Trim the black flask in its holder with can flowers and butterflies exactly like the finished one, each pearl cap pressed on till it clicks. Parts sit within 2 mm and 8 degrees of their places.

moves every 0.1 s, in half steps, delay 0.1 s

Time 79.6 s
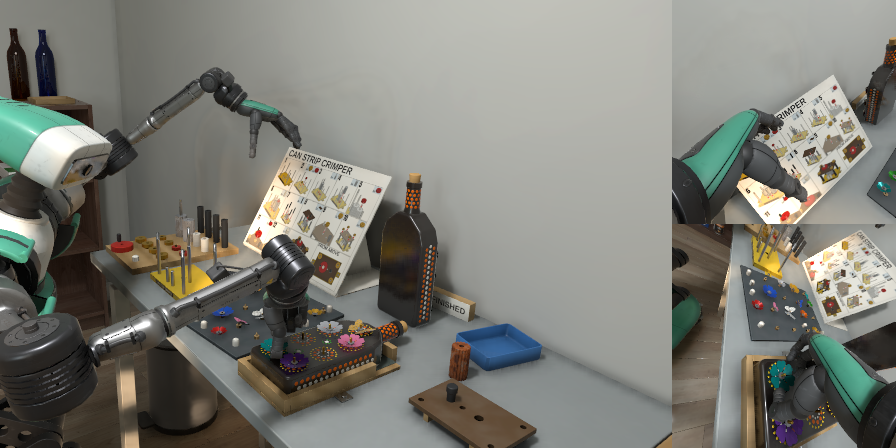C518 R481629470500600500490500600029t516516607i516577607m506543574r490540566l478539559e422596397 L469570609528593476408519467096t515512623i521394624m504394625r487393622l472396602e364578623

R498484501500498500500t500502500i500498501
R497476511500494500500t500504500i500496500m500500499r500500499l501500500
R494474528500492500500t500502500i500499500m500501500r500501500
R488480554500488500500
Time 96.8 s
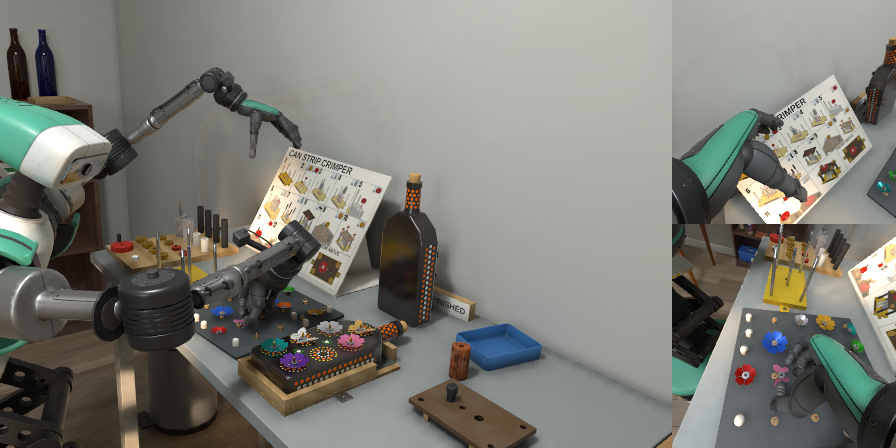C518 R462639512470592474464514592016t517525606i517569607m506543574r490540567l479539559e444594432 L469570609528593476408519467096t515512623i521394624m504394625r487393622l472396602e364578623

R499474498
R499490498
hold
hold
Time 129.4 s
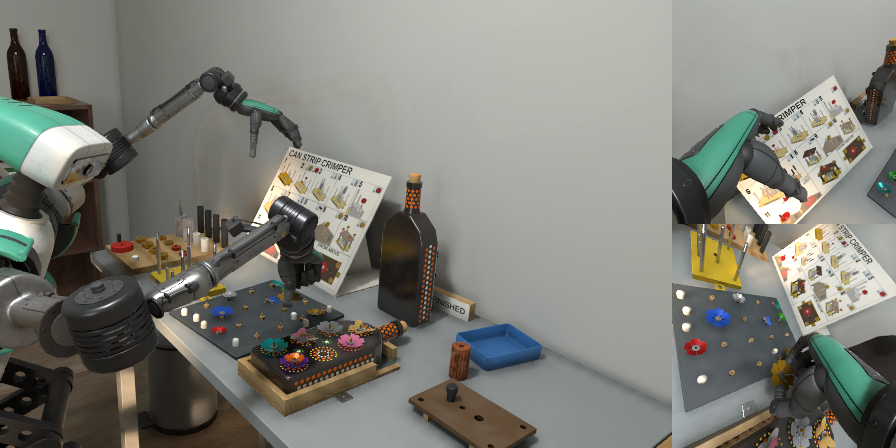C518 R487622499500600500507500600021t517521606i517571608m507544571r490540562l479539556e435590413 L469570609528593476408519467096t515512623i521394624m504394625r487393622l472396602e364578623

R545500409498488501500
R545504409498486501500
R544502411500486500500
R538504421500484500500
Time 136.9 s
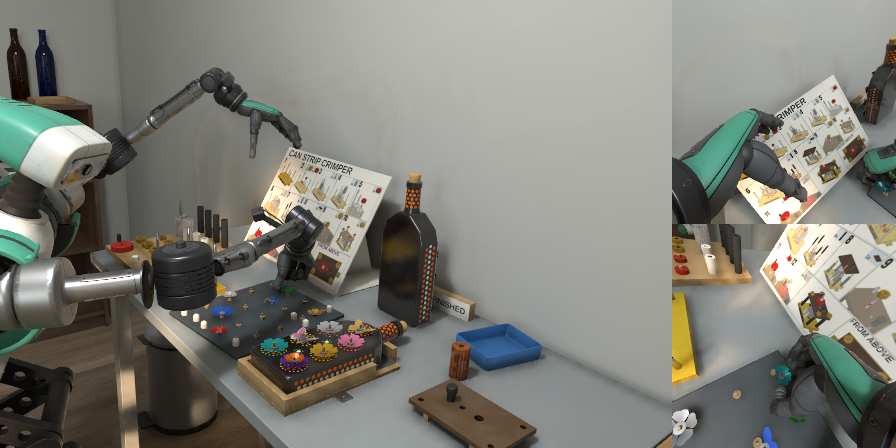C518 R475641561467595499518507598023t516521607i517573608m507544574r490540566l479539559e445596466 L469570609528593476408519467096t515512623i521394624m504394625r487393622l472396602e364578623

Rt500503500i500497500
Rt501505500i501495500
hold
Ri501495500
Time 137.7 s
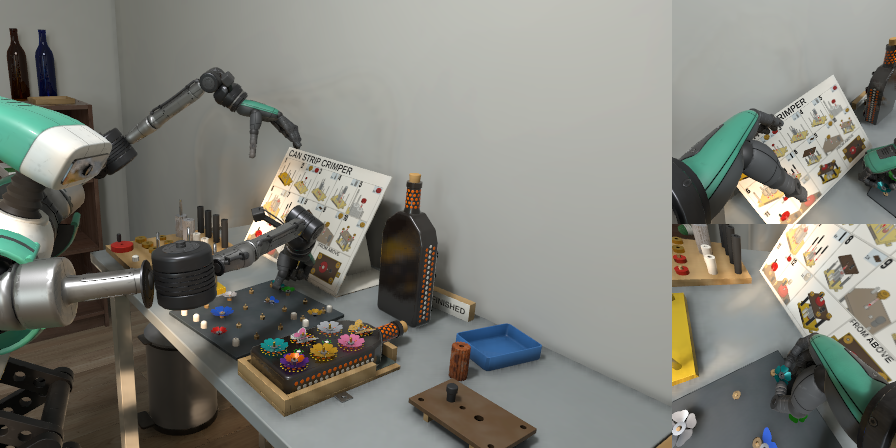C518 R476641561467595499518507598014t517526607i517565608m507544574r490540566l479539559e445596466 L469570609528593476408519467096t515512623i521394624m504394625r487393622l472396602e364578623

Rt500502499i500498499m500500498r500500498l500500498
Rm500500497
Rr500500498
hold
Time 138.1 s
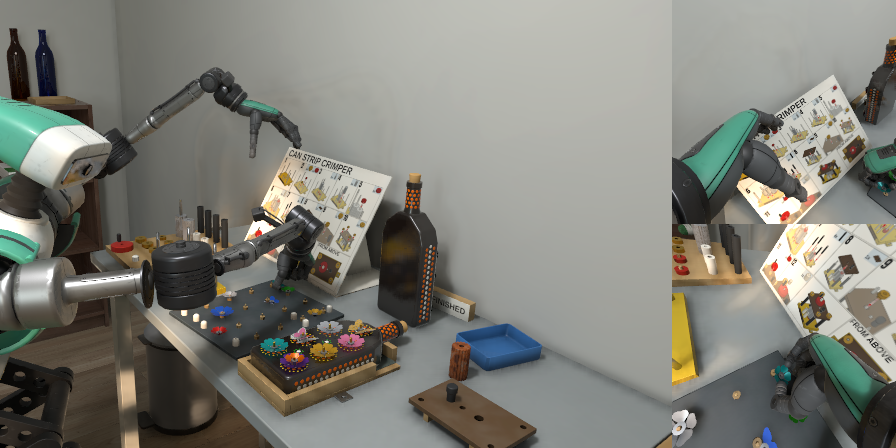C518 R476641561467595499518507598013t517526606i518565607m507544571r490540564l478539557e445595466 L469570609528593476408519467096t515512623i521394624m504394625r487393622l472396602e364578623

Rl500500499
hold
R500494500
R499484498
R499466498
R503454492
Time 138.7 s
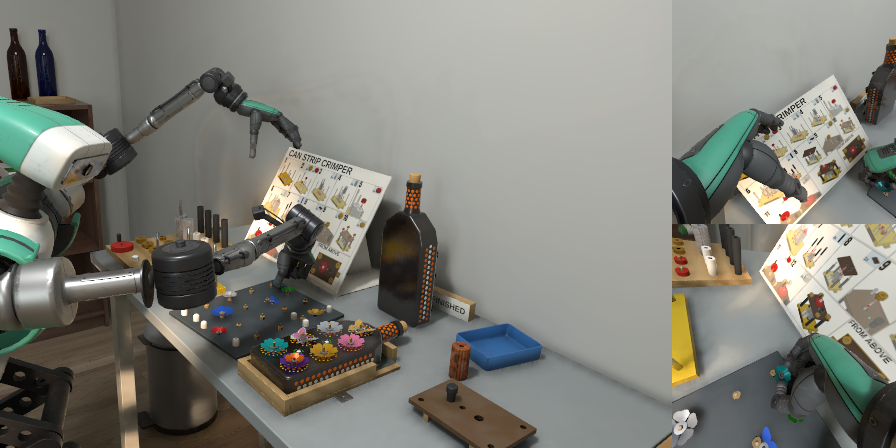C518 R476640561467595499518508598013t517526607i518565608m507544571r490540563l478539557e445595466 L469570609528593476408519467096t515512623i521394624m504394625r487393622l472396602e364578623

R507448467502496495500
R515448438502494487500e505470441
R523456415502494487500e503472424
R527466405502494490500
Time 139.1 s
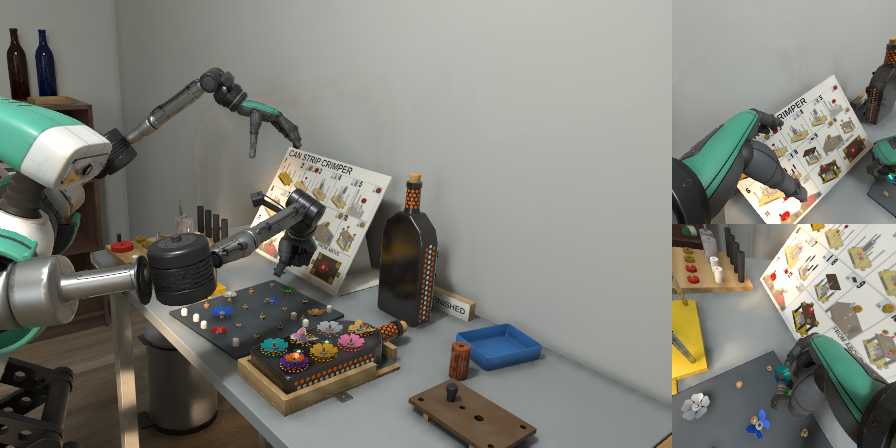C518 R477630554472596499516506599013t517526607i518565608m507544571r490540563l478539557e445590459 L469570609528593476408519467096t515512623i521394624m504394625r487393622l472396602e364578623

R527478400500494491500
R528482399500494491500
R527484397501494493500e490498426
R527486397501496493500e489498431
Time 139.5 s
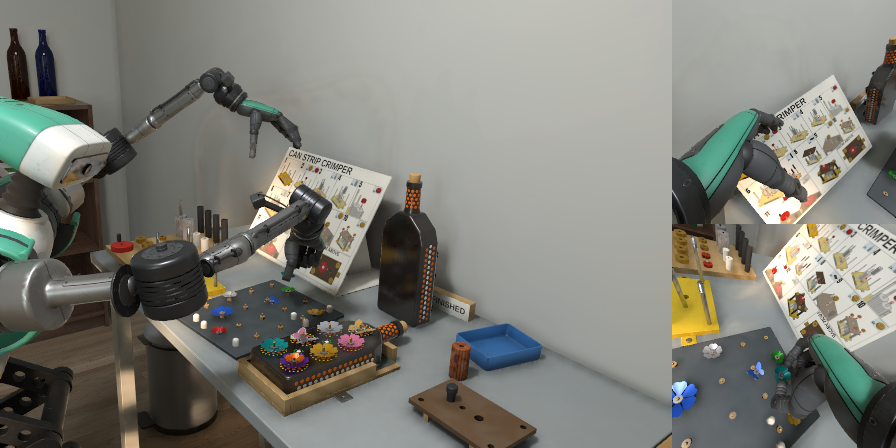C518 R483625533479598499512504599013t517526607i518565608m507544571r490540563l478539557e445589442 L469570609528593476408519467096t515512623i521394624m504394625r487393622l472396602e364578623

R527490397501496493500e487502437
R529490397501496493500e481502438
R527492397499496494500
R527494397499496494500
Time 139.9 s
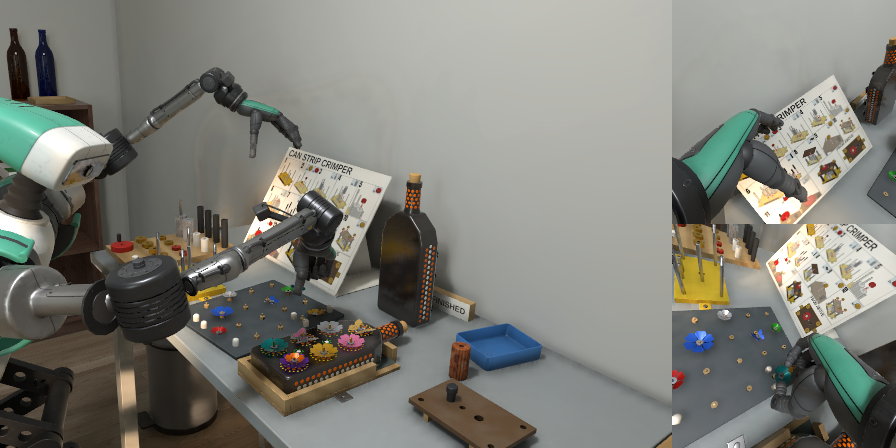C518 R490622511485599499509502600013t517526607i518565608m507544571r490540563l478539557e441589427 L469570609528593476408519467096t515512623i521394624m504394625r487393622l472396602e364578623

R527498397501494493500
R530500398500494491500
R530502398500496491500e480502461
R527502400500496491500
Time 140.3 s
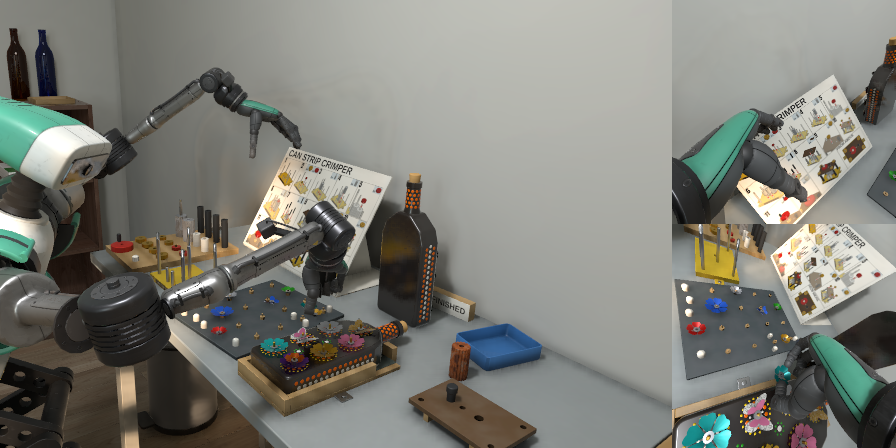C518 R496622490490600499506501600013t517526607i518565608m507544571r490540563l478539557e437591417 L469570609528593476408519467096t515512623i521394624m504394625r487393622l472396602e364578623

R522502409501494488500
R519508424501494488500
R514512450501496493500
R507512474
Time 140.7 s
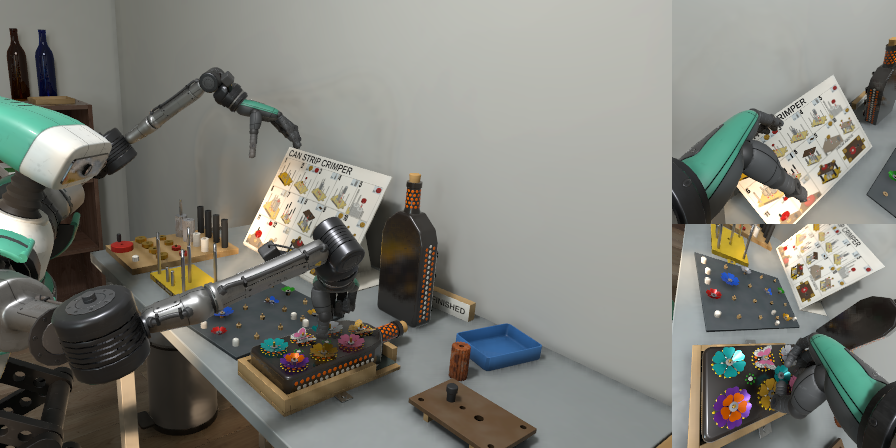C518 R501622472497600500502500600013t517526607i518565608m507544571r490540563l478539557e433593410 L469570609528593476408519467096t515512623i521394624m504394625r487393622l472396602e364578623

R502510490499498498500
hold
hold
hold
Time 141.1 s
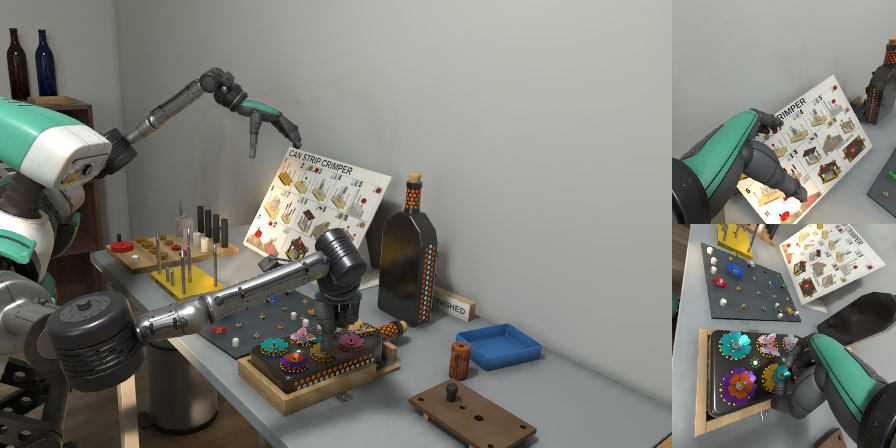C518 R503625467500600500501500600013t517526607i518565608m507544571r490540563l478539557e432594408 L469570609528593476408519467096t515512623i521394624m504394625r487393622l472396602e364578623

R500502500
R499504498
R499504498
R499502498
R500504500
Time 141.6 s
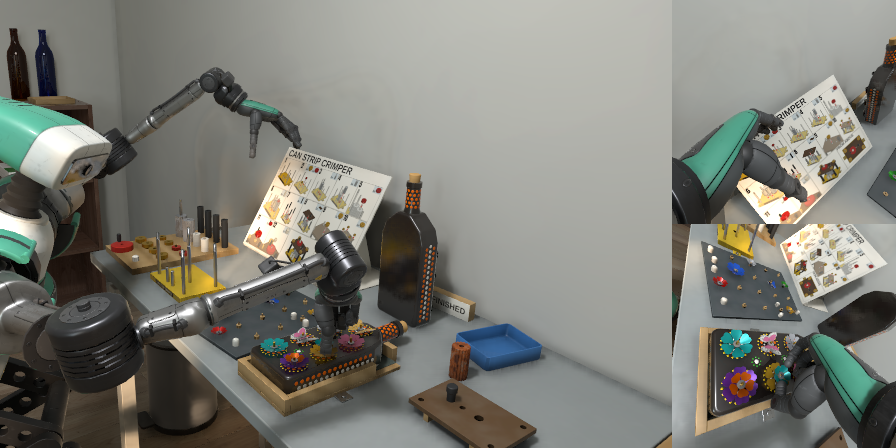C518 R503626467500600500501500600013t517526607i518565608m507544571r490540563l478539557e432594408 L469570609528593476408519467096t515512623i521394624m504394625r487393622l472396602e364578623

R500504500
R500504500
hold
hold
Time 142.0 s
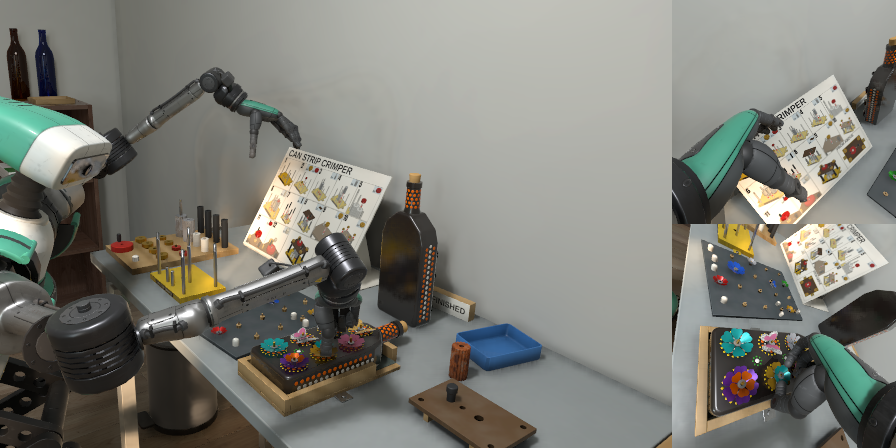C518 R503627467500600500501500600013t517526607i518565608m507544571r490540563l478539557e432594408 L469570609528593476408519467096t515512623i521394624m504394625r487393622l472396602e364578623

hold
R500504500
R500508500i500499500
hold
Rt500499500i500501500
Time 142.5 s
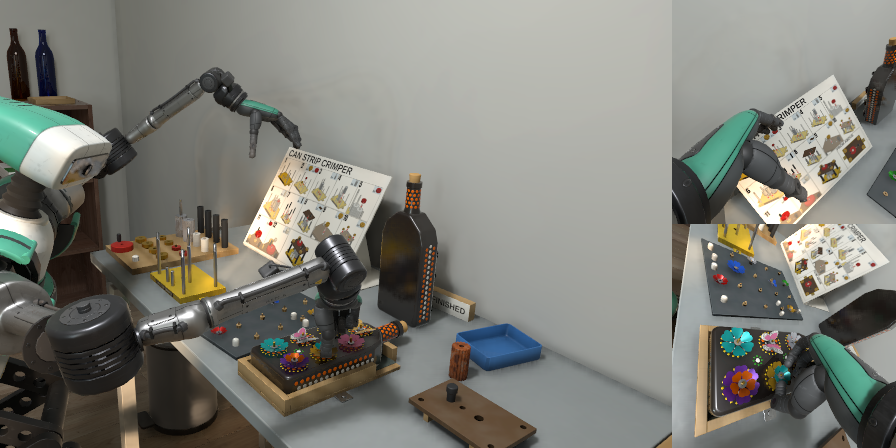C518 R503627467500600500501500600013t517526607i518565608m507544571r490540563l478539557e432595408 L469570609528593476408519467096t515512623i521394624m504394625r487393622l472396602e364578623

Rt500498500i500501500
Rt500497500i500502500
Rt499495500i499506500m500500501r500500501l500500501
Rt499498500m500500502r500500502l500500502
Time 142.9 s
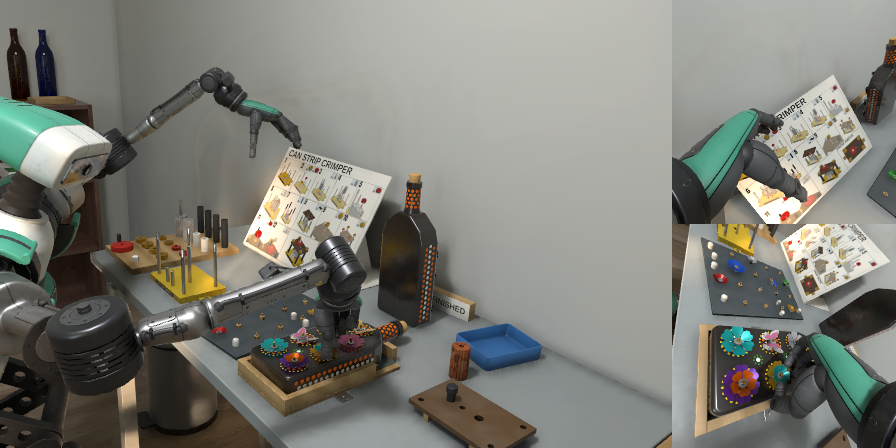C518 R503628467500600500501500600015t517524606i517566608m507544571r490540563l478539557e432595408 L469570609528593476408519467096t515512623i521394624m504394625r487393622l472396602e364578623

Rm500500503
Rr500500502
Rl501500501
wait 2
R498492501
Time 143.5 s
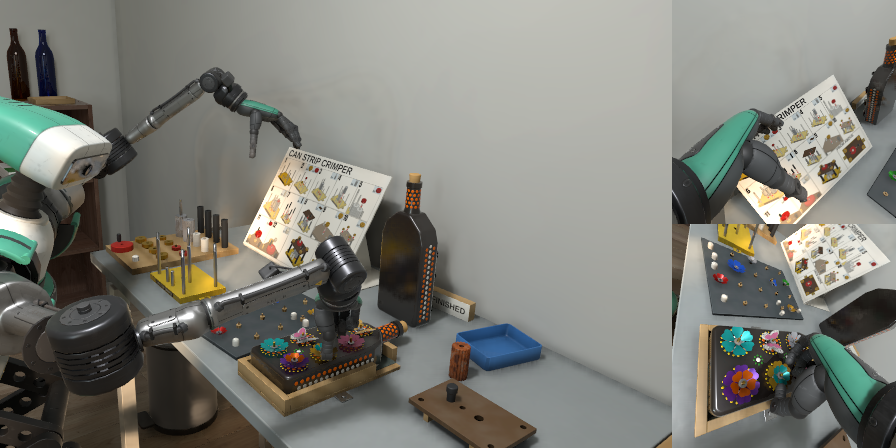C518 R503628467500600500501500600020t516522606i517571608m507544574r490540566l479539559e432595408 L469570609528593476408519467096t515512623i521394624m504394625r487393622l472396602e364578623

R496486502t500498500i500502500
R486482507
R474482518500498500500t500499500
R454484533500496500500e487492484
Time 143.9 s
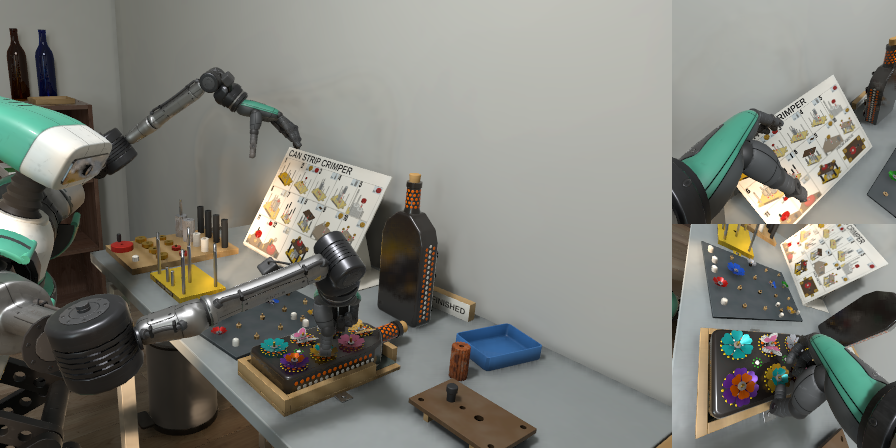C518 R501626467500600500501500600022t516521606i517573608m507544574r490540566l479539559e432594408 L469570609528593476408519467096t515512623i521394624m504394625r487393622l472396602e364578623

R436490545e482490478
R421496553500498500500
R417498557500496500500
R418504559
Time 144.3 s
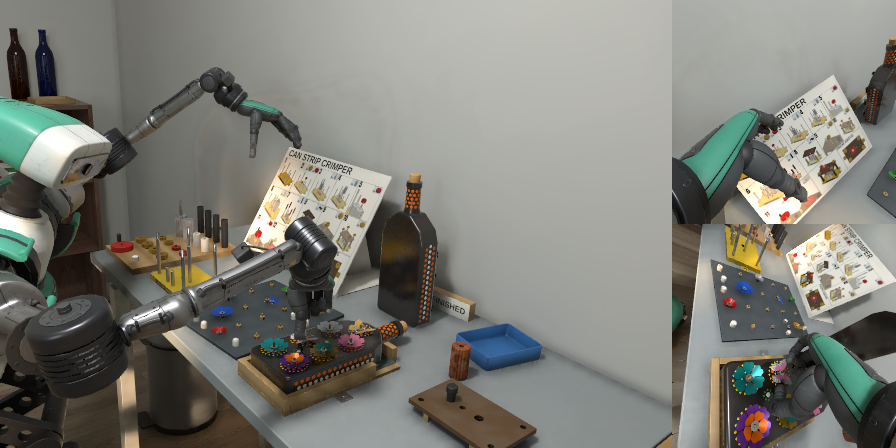C518 R489623476500600500499500600023t516521606i517573608m507544574r490540566l479539559e428593403 L469570609528593476408519467096t515512623i521394624m504394625r487393622l472396602e364578623

R419506561
R418510559501498502500
R417514557503496501500
R419522556502496499500e496496497
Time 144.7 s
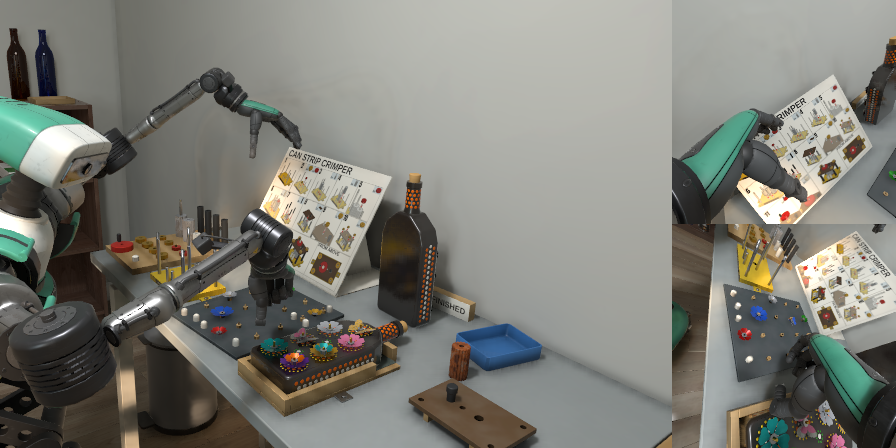C518 R471625489500600499496501600023t516521606i517573608m507544574r490540566l479539559e425594401 L469570609527593476408519467096t515512623i521394624m504394625r487393622l472396602e364578623

R424530553500496500500
R437536544500496500500
R454542533501496502500
R475536517
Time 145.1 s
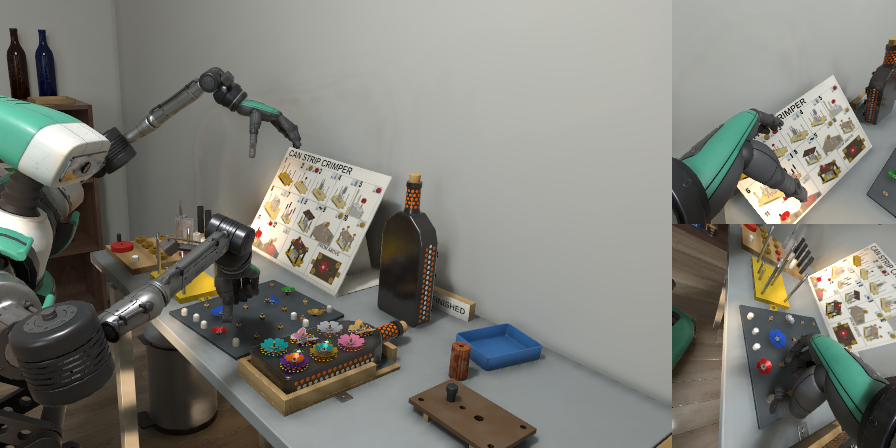C518 R456631500500600499493501600023t516521606i517573608m507544574r490540566l479539559e426594401 L469570609528593476408519467096t515512623i521394624m504394625r487393622l472396602e364577623

R490526507
R498514501
R500506500
hold
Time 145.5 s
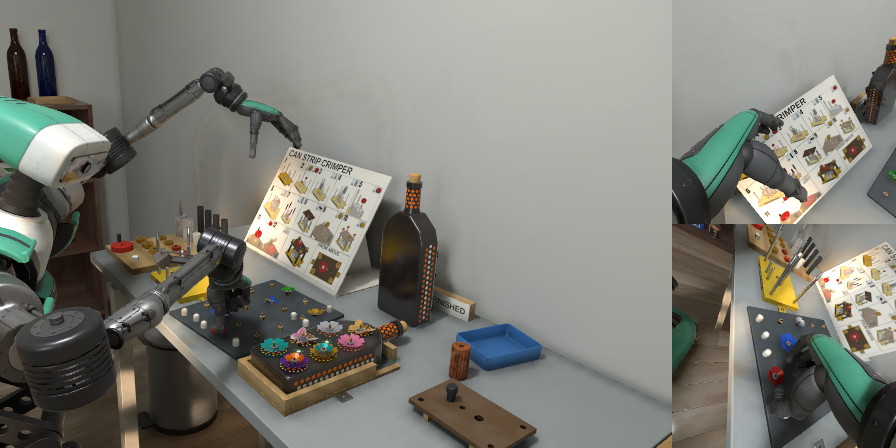C518 R452637503500600500492500600023t516521606i517573608m507544574r490540566l479539559e426596401 L469570609528593476408519467096t515512623i521394624m504394625r487393622l472396602e364577623

hold
hold
R497506499
R496512500
R496516500
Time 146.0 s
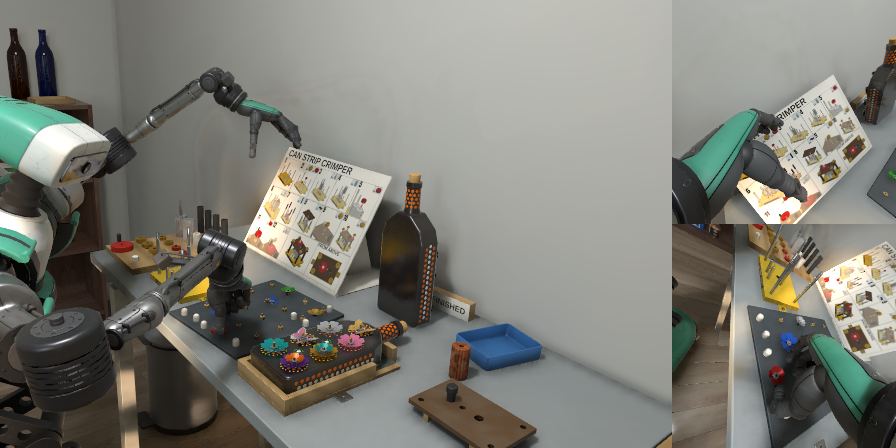C518 R452638503500600500492500600023t516521606i517573608m507544574r490540566l479539559e426596401 L469570609528593476408519467096t515512623i521394624m504394625r487393622l472396602e364577623

R498514501
R500510500
R500506500
hold
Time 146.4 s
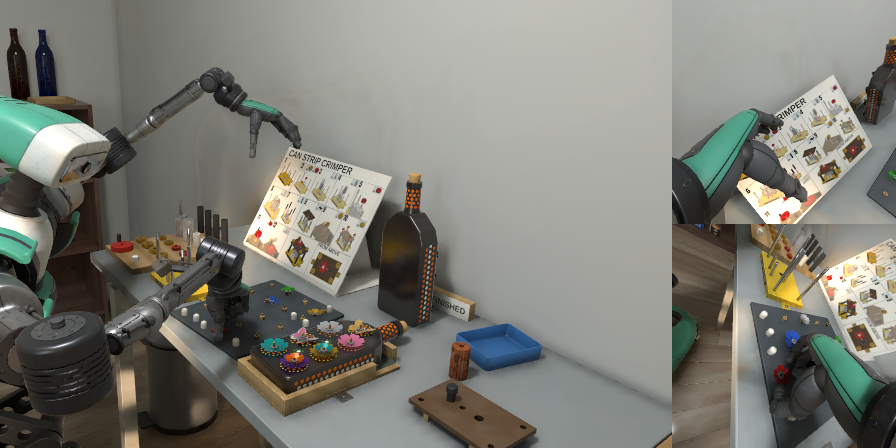C518 R452641503500600500492500600023t516521606i517573608m507544574r490540566l479539559e426597401 L469570609528593476408519467096t515512623i521394624m504394625r487393622l472396602e364577623

hold
R500500500t500503500i500497500
Rt501505500i501495500
Ri501495500
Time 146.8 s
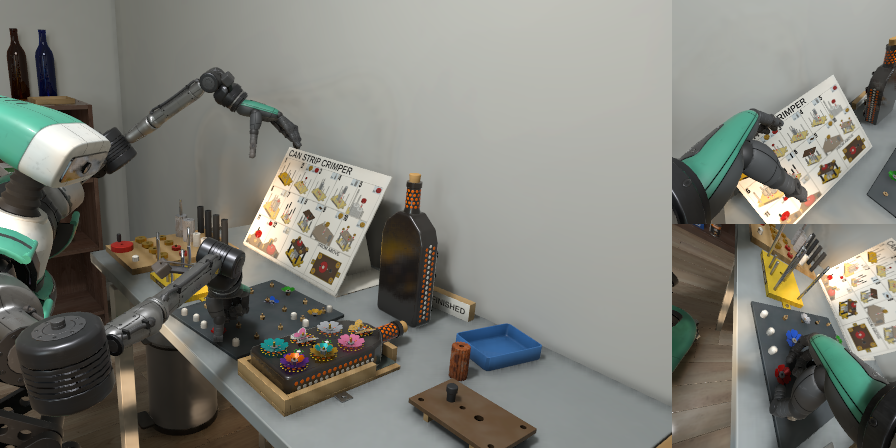C518 R452641503500600500492500600022t516521606i517573608m507544574r490540566l479539559e426597401 L469570609528593476408519467096t515512623i521394624m504394625r487393622l472396602e364577623

Ri501495500
Ri500495500
Rt500502500i500495500
Rt500499500i500499500
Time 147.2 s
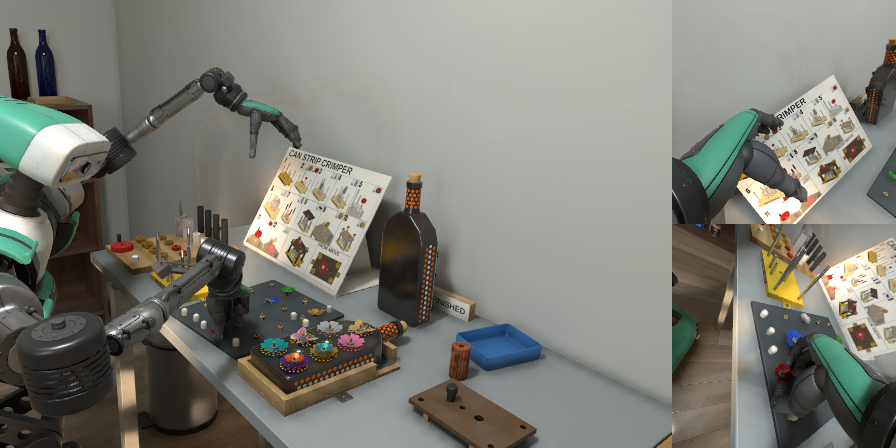C518 R452641503500600500492500600014t517526607i518566608m507544574r490540566l479539559e426597401 L469570609528593476408519467096t515512623i521394624m504394625r487393622l472396602e364577623

Ri500499499m500500499r500500499l500500499
Rt500500499m500500498r500500498
Rt500502499i500498499l500500498
Rm500500498r500501498
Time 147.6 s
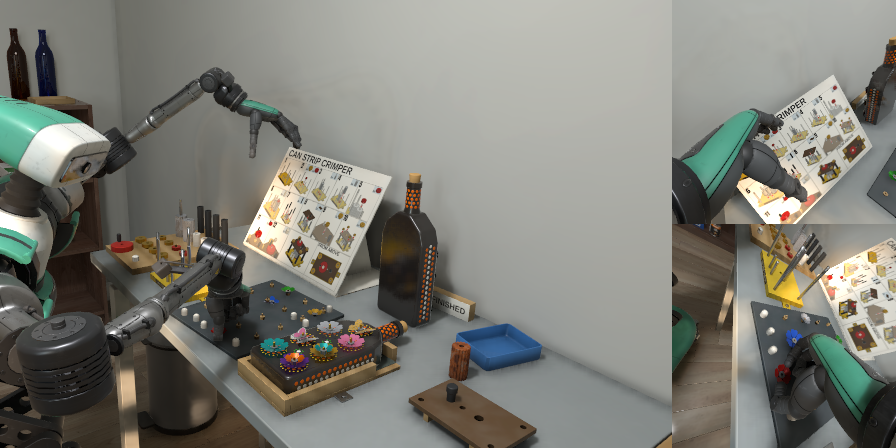C518 R452641503500600500492500600014t517525606i518565608m507544573r490540565l479539558e426597401 L469570609528593476408519467096t515512623i521394624m504394625r487393622l472396602e364577623

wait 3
Rm500500499
hold
R500502500
hold
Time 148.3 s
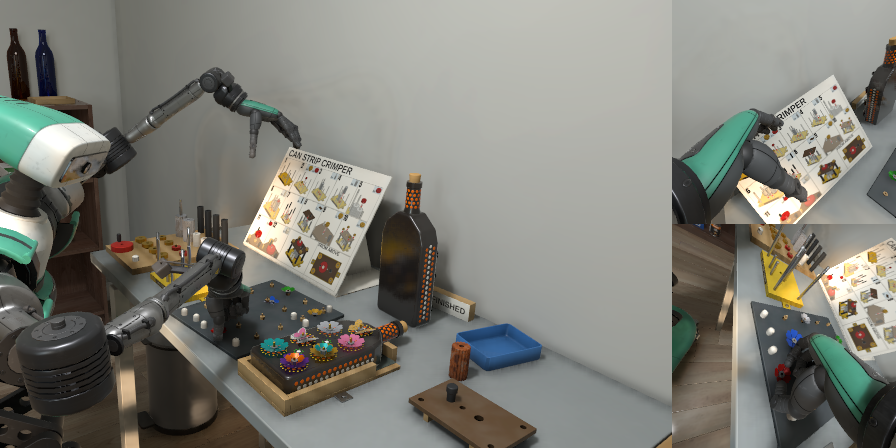C518 R452641503500600500492500600013t517526606i517565608m507544570r490541563l479539557e426597401 L469570609528593476408519467096t515512623i521394624m504394625r487393622l472396602e364577623

hold
R499494498
R499484498
R500470500
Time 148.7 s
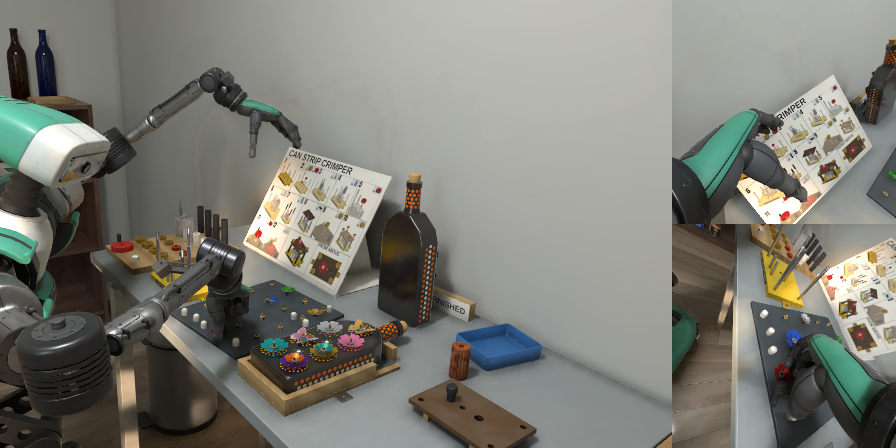C518 R452641503500600500492500600013t517526606i517565608m507544570r490541563l479539557e426597401 L469570609528593476408519467096t515512623i521394624m504394625r487393622l472396602e364577623

R504460500
R520448494500512500500e497478499
R541440488500524500500
R564446480500530500500
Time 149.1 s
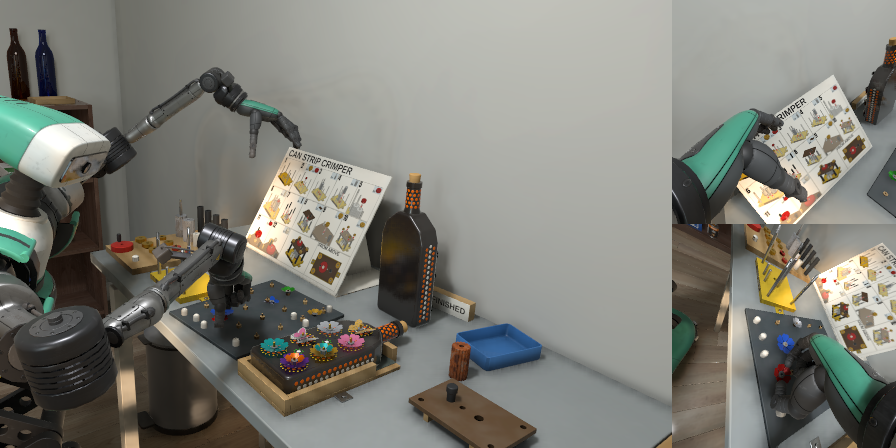C518 R454633502500600500496500600013t517526606i517565608m507544570r490541563l479539557e426595401 L469570609528593476408519467096t515512623i521394624m504394625r487393622l472396602e363577623

R580460476500530500500
R592472472500528500500
R593478471500526500500
R593484471500524500500
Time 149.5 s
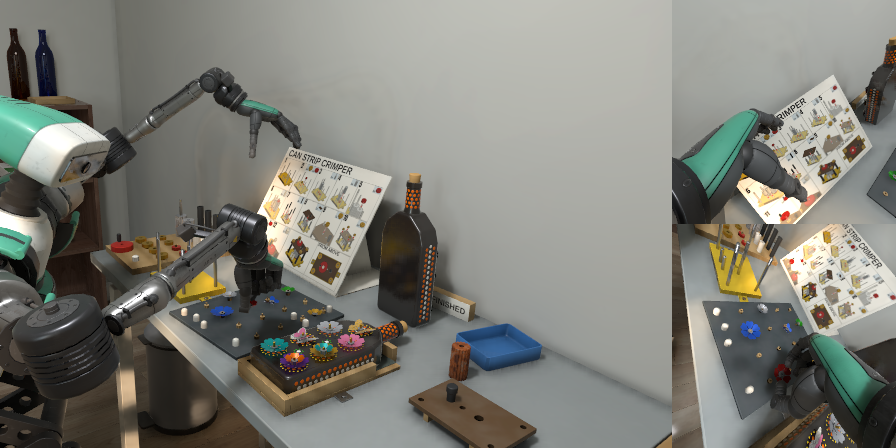C518 R470624497500600500517500599013t517526606i517565608m507544570r490541563l479539557e427592402 L469570609528593476408519467096t515512623i521394624m504394625r487393622l472396602e363577623

R596490472499524498500e514490518
R596496472499526498500e516488521
R592500472499528498500
R580502476499530498500
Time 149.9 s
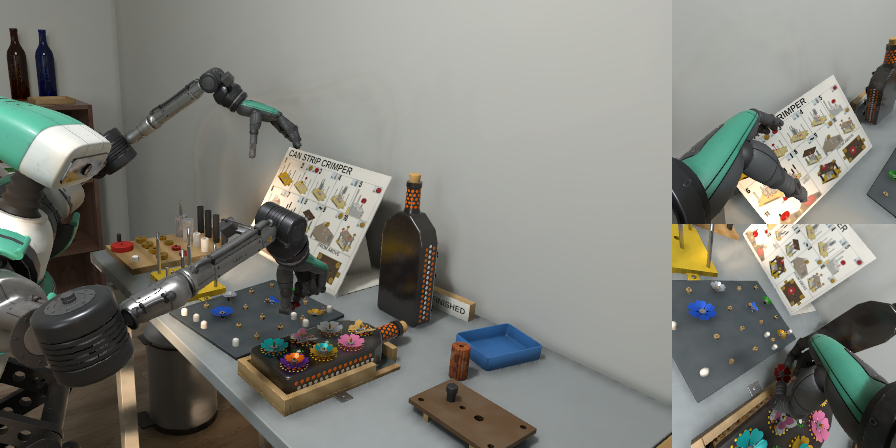C518 R490622491499600500535500594013t517526606i517565608m507544570r490541563l479539557e430591406 L469570609528593476408519467096t515512623i521394624m504394625r487393622l472396602e364578623

R564508480499528498500
R541512488501520497500
R520516494501510497500
R506510499500504500500
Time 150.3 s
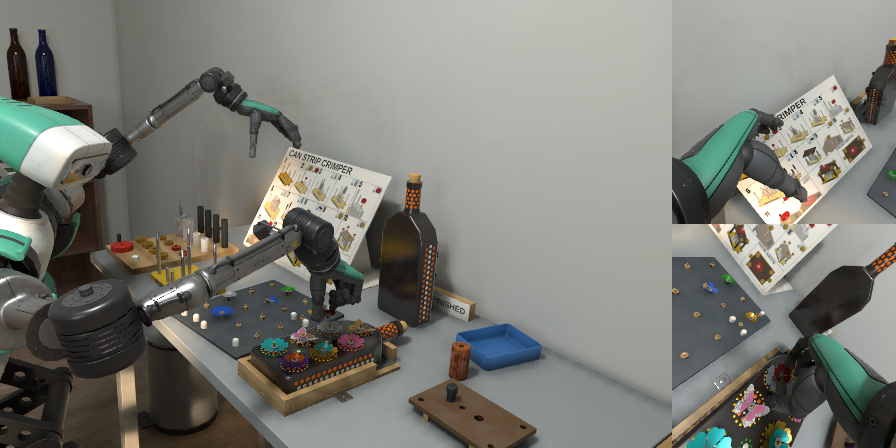C518 R504623487499600500551500586013t517526606i517565608m507544570r490541563l479539557e433590410 L469570609528593476408519467096t515512623i521394624m504394625r487393622l472396602e364578623

R500506500
R498502501499500498500
hold
hold
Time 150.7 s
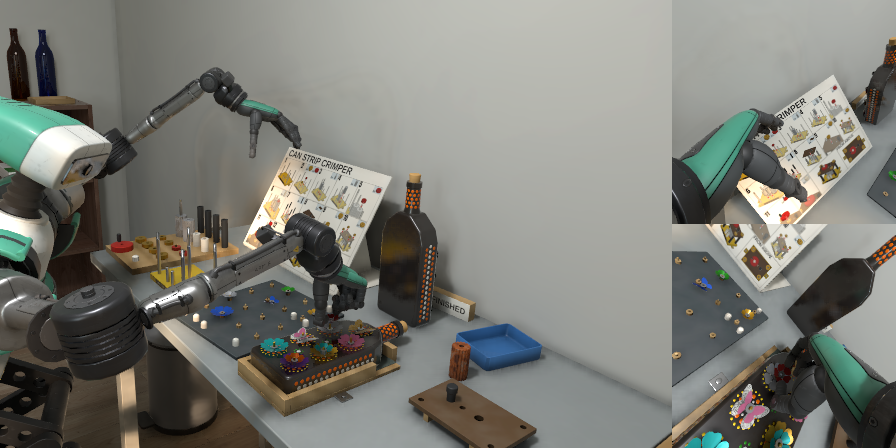C518 R505625487500600500553500585013t517526606i517565608m507544570r490541563l479539557e433591410 L469570609528593476408519467096t515512623i521394624m504394625r487393622l472396602e364578623

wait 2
R497500499
R497502499
R499504498
R500504500
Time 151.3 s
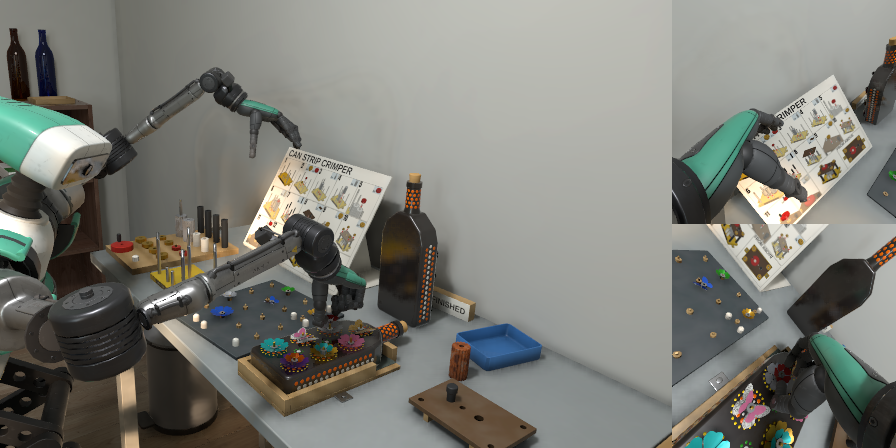C518 R505625487500600500553500585013t517526606i517565608m507544570r490541563l479539557e432591410 L469570609528593476408519467096t515512623i521394624m504394625r487393622l472396602e364578623

R500506500
R498506501
hold
hold
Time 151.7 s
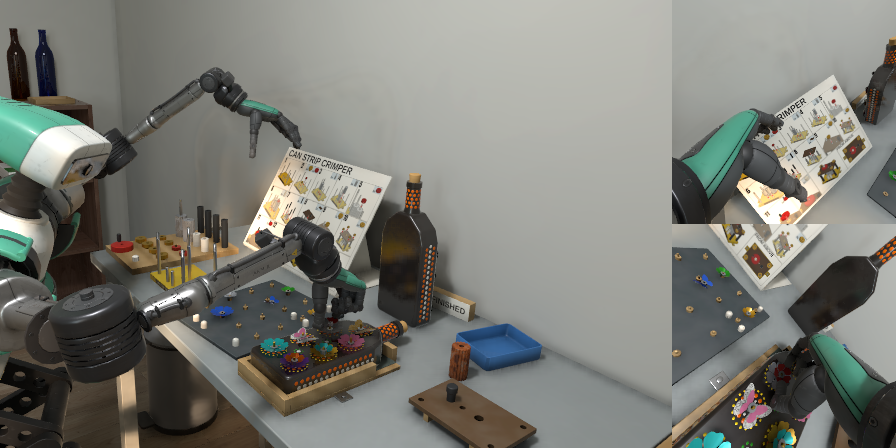C518 R505627487500600500553500585013t517526606i517565608m507544570r490541563l479539557e432592409 L469570609528593476408519467096t515512623i521394624m504394625r487393622l472396602e364578623

hold
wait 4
R500502500
R500506500
Ri500499500
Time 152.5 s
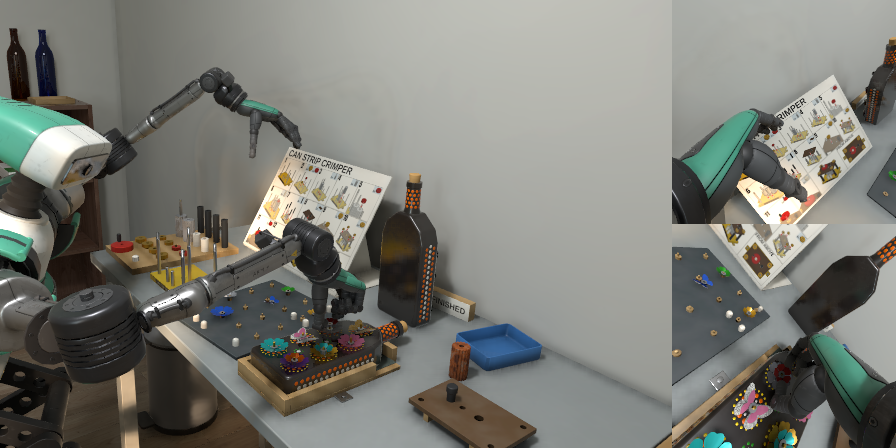C518 R505627487500600500553500585013t517526606i517565608m507544570r490541563l479539557e432592409 L469570609528593476408519467096t515512623i521394624m504394625r487393622l472396602e364578623

R497502499t500499500i500501500
Rt500498500i500502500
R500500500t500497500i500503500
Rt499495500i499506500m500500502r500500501l500500501
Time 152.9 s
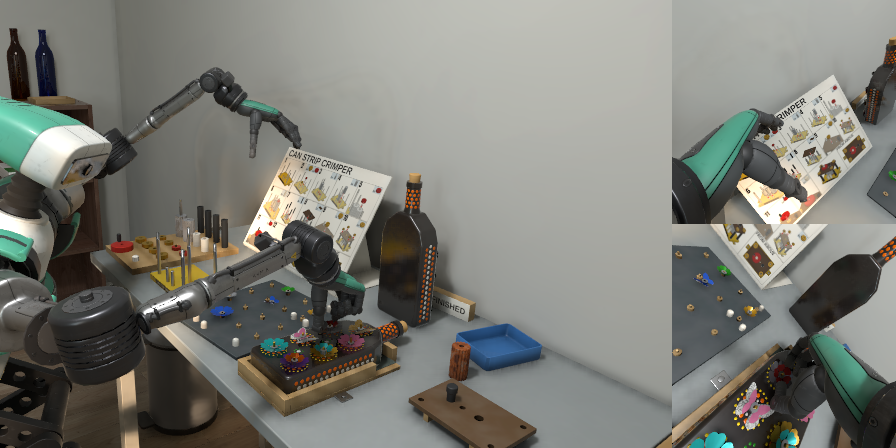C518 R505628487500600500553500585015t517525606i517566608m507544570r490541563l479539557e432592409 L469570609528593476408519467096t515512623i521394624m504394625r487393622l472396602e364578623

Rt499497500m500500503r500500502l500500502
hold
Rm500500502r500500502
Rr500499501
Rl500500501
hold
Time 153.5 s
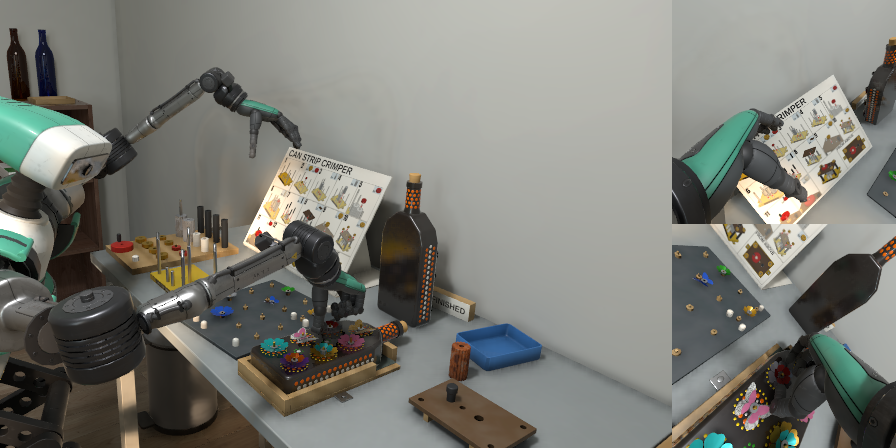C518 R505628487500600500553500585021t516521606i517572608m507543574r490540566l478539560e432592409 L469570609528593476408519467096t515512623i521394624m504394625r487393622l472396602e364578623

hold
R497492499
R496484502i500501500
R486480512500504500500
R474484527500508500500e498484501
R455488544500510500500e495480498
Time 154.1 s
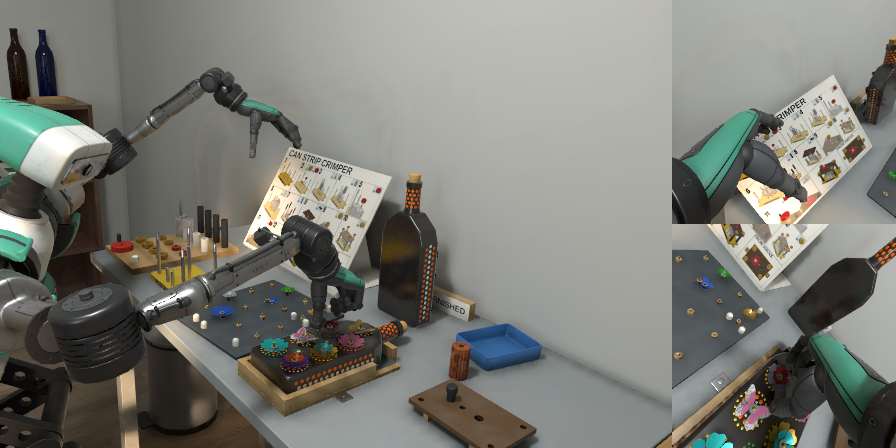C518 R504625488500600500554500584022t516521606i517573608m507543574r490540566l478539560e432591409 L469570609528593476408519467096t515512623i521394624m504394625r487393622l472396602e364578623

R441490560500510500500
R432494568500510500500
R427500572500508500500
R426500575500508500500
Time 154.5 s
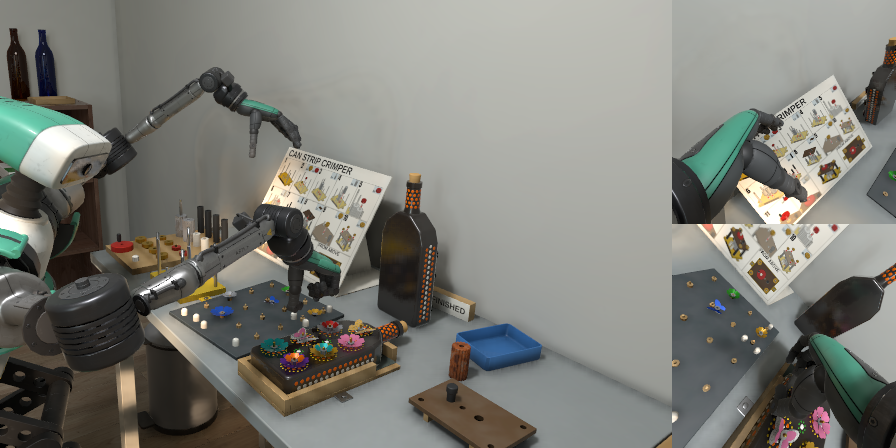C518 R492624499500600500560500580022t516521606i517573608m507543574r490540566l478539560e432588410 L469570609528593476408519467096t515512623i521394624m504394625r487393622l472396602e364578623

R426502575501508502500e513478529
R426504575501508502500
R426506575502508499500
R425510573502508499500
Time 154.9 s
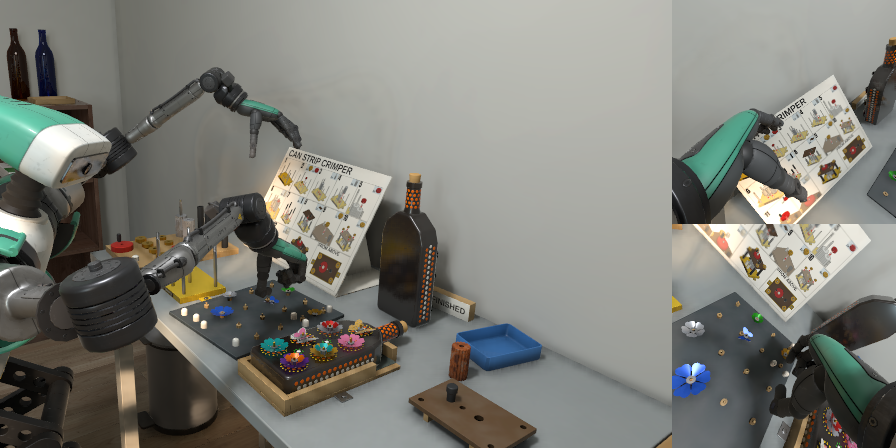C518 R477624515500600500565500576022t516521606i517573608m507543574r490540566l478539560e435584416 L469570609528593476408519467096t515512623i521394624m504394625r487393622l472396602e364577623

R425514573500508500500e519478553
R428518574501508502500e517476563
R431522570501508502500e517480568
R440532558500510500500e516490561
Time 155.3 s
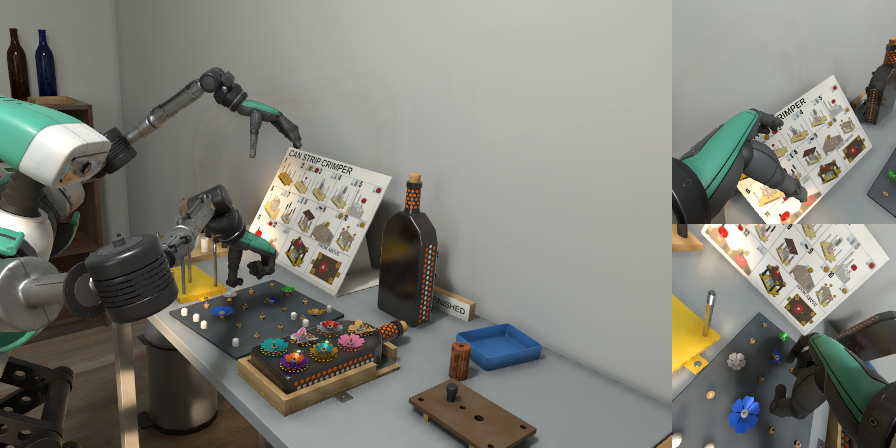C518 R461627531500600500569500572022t516521606i517573608m507543574r490540566l478539560e439579427 L469570609528593476408519467096t515512623i521394624m504394625r487393622l472396602e364578623

R454532547502510499500e512494553
R471534527e509502534
R488528511
R498516501
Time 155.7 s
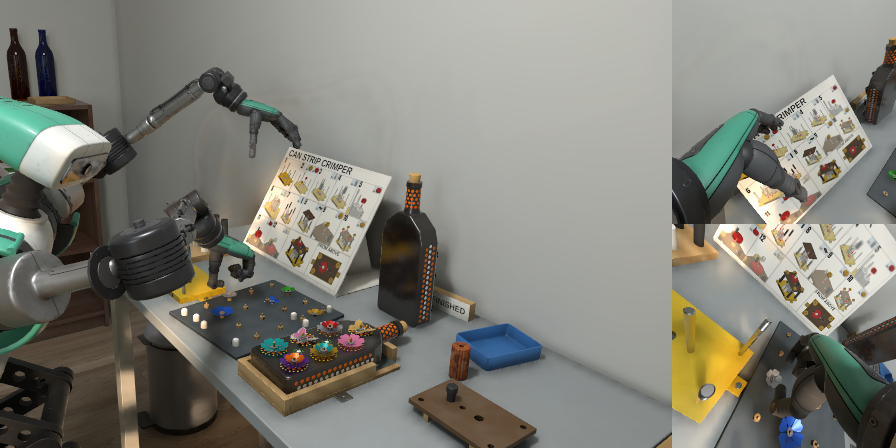C518 R451634541500600500573500568022t516521606i517573608m507543574r490540566l478539560e442578438 L469570609528593476408519467096t515512623i521394624m504394625r487393622l472396602e364578623

R500506500500500500500
hold
hold
hold
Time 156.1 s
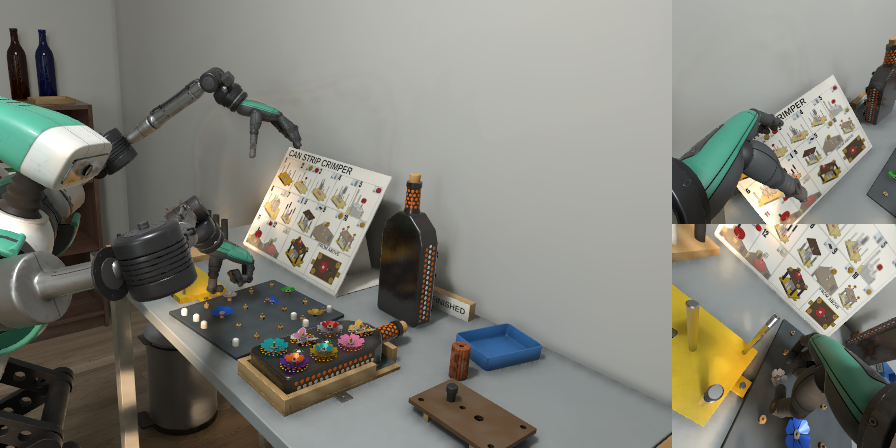C518 R451637541500600500573500568022t516521606i517573608m507543574r490540566l478539560e442579439 L469570609528593476408519467096t515512623i521394624m504394625r487393622l472396602e364578623

hold
R501506497
R502512495
R502514495
R501512497
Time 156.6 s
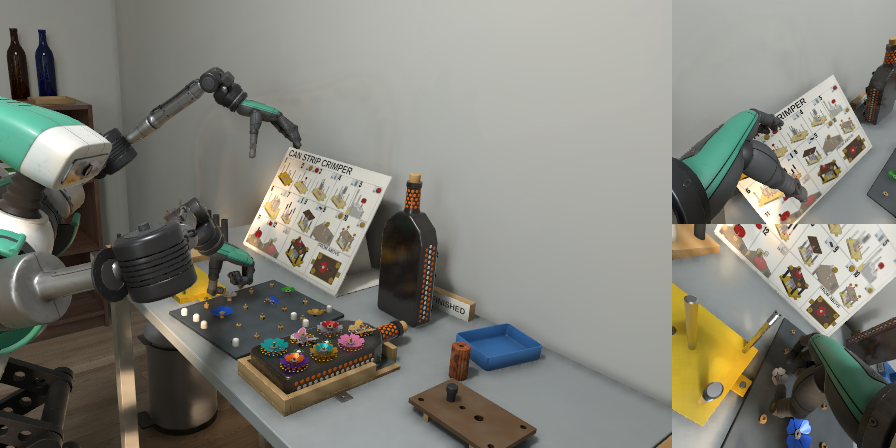C518 R451638541500600500573500568022t516521606i517573608m507543574r490540566l478539560e442580439 L469570609528593476408519467096t515512623i521394624m504394625r487393622l472396602e364578623

R500510500
hold
R500502500
Rt500503501i500497500
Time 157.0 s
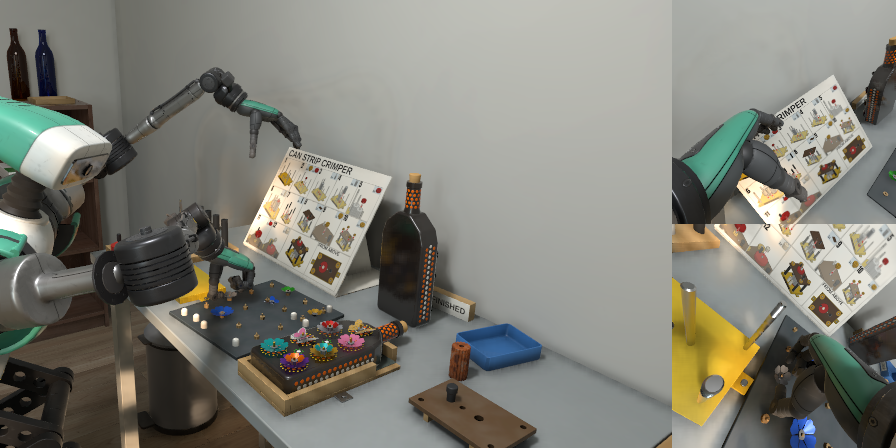C518 R451640540500600500573500568022t516521606i517573608m507543574r490540566l478539560e442581438 L469570609528593476408519467096t515512623i521394624m504394625r487393622l472396602e364578623

Rt501505501i501495500
Rt501504500i501495500
Rt501503500i501495500
Ri500495500
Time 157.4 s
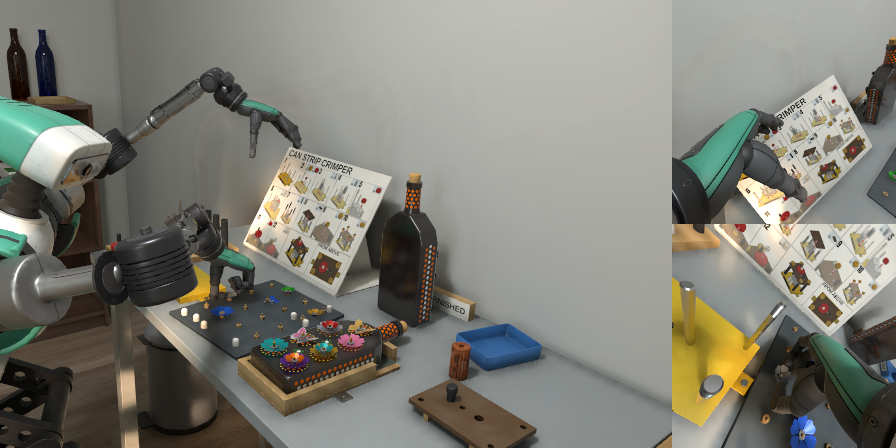C518 R451640540500600500573500568017t517525607i517569608m507543574r490540566l478539560e442581438 L469570609528593476408519467096t515512623i521394624m504394625r487393622l472396602e364578623

Rt499497500i500495500
Rt499499499i500499499
Rm500500499r500500499l501500498
Rt500502499i500499499m500500498r500501498
